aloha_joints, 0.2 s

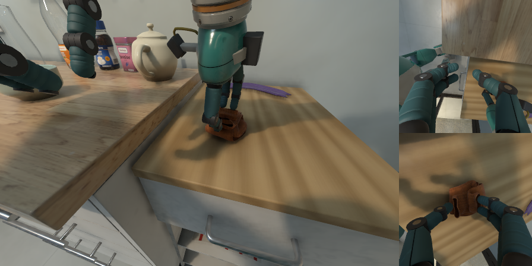R joints 89 39 -74 116 66 -100 125, 426 -70 228, 29 -18 -94, 80 -48 35, 45, tips 0 -32 145, 12 30 147, -12 31 147. L joints 100 58 -66 130 -77 91 80, 323 102 332, -1 0 -100, 97 -25 -1, 25, tips 0 22 145, 12 -21 147, -12 -21 147. Torso joints 467. Base. Camera 194 -6 351, 80 -6 -59, -7 -100 0
[1.744, 1.012, -1.160, 2.262, -1.350, 1.592, 1.394, 0.20, 0.000, 0.022, 0.145, 0.012, -0.021, 0.147, -0.012, -0.021, 0.147, 1.554, 0.684, -1.292, 2.019, 1.153, -1.748, 2.173, 0.36, 0.000, -0.032, 0.145, 0.012, 0.030, 0.147, -0.012, 0.031, 0.147, 0.467, 0.000, 0.000, 0.000]

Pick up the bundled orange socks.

[1.743, 1.012, -1.160, 2.262, -1.350, 1.592, 1.394, 0.20, 0.000, 0.021, 0.145, 0.012, -0.020, 0.146, -0.012, -0.020, 0.146, 1.543, 0.673, -1.301, 2.020, 1.139, -1.745, 2.183, 0.37, 0.000, -0.032, 0.145, 0.012, 0.032, 0.147, -0.012, 0.031, 0.147, 0.467, 0.000, 0.000, 0.000]
